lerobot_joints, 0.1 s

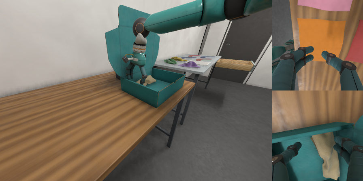R joints 63 77 -62 92 84 -72 36, 498 -399 883, 14 0 -99, 98 -11 14, 79, tips 0 -49 146, 12 48 147, -12 48 147. L joints 94 78 -90 112 -82 75 52, 420 280 949, -1 1 -100, 100 0 -1, 19, tips 0 18 145, 12 -17 147, -12 -17 146. Torso joints 482. Base. Head -46 28. Camera 172 -65 1066, 61 -63 -47, -72 -70 0
{"right_j1.pos": 62.9, "right_j2.pos": 77.3, "right_j3.pos": -61.8, "right_j4.pos": 92.2, "right_j5.pos": 84.1, "right_j6.pos": -72.1, "right_j7.pos": 36.0, "right_grip.pos": 63, "right_thumb_x.pos": 0.0, "right_thumb_y.pos": -48.8, "right_thumb_z.pos": 145.5, "right_index_x.pos": 11.5, "right_index_y.pos": 47.6, "right_index_z.pos": 146.7, "right_middle_x.pos": -11.5, "right_middle_y.pos": 47.5, "right_middle_z.pos": 146.7, "left_j1.pos": 94.3, "left_j2.pos": 78.1, "left_j3.pos": -89.9, "left_j4.pos": 112.2, "left_j5.pos": -82.2, "left_j6.pos": 74.8, "left_j7.pos": 51.9, "left_grip.pos": 15, "left_thumb_x.pos": 0.0, "left_thumb_y.pos": 18.4, "left_thumb_z.pos": 145.3, "left_index_x.pos": 11.5, "left_index_y.pos": -17.3, "left_index_z.pos": 146.7, "left_middle_x.pos": -11.5, "left_middle_y.pos": -17.4, "left_middle_z.pos": 146.3, "t1.pos": 482.1, "forward.pos": 0.0, "left.pos": 0.0, "turn_left.pos": 0.0, "pan.pos": -45.9, "tilt.pos": 28.0}

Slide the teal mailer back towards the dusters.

{"right_j1.pos": 62.3, "right_j2.pos": 77.0, "right_j3.pos": -61.9, "right_j4.pos": 92.7, "right_j5.pos": 83.4, "right_j6.pos": -71.1, "right_j7.pos": 37.8, "right_grip.pos": 63, "right_thumb_x.pos": 0.0, "right_thumb_y.pos": -49.1, "right_thumb_z.pos": 145.5, "right_index_x.pos": 11.5, "right_index_y.pos": 48.0, "right_index_z.pos": 146.7, "right_middle_x.pos": -11.5, "right_middle_y.pos": 47.9, "right_middle_z.pos": 146.7, "left_j1.pos": 94.3, "left_j2.pos": 78.1, "left_j3.pos": -89.9, "left_j4.pos": 112.2, "left_j5.pos": -82.2, "left_j6.pos": 74.8, "left_j7.pos": 51.8, "left_grip.pos": 15, "left_thumb_x.pos": 0.0, "left_thumb_y.pos": 18.6, "left_thumb_z.pos": 145.1, "left_index_x.pos": 11.5, "left_index_y.pos": -17.2, "left_index_z.pos": 146.8, "left_middle_x.pos": -11.5, "left_middle_y.pos": -17.2, "left_middle_z.pos": 146.2, "t1.pos": 482.1, "forward.pos": -0.1, "left.pos": 0.0, "turn_left.pos": 0.0, "pan.pos": -45.9, "tilt.pos": 28.0}
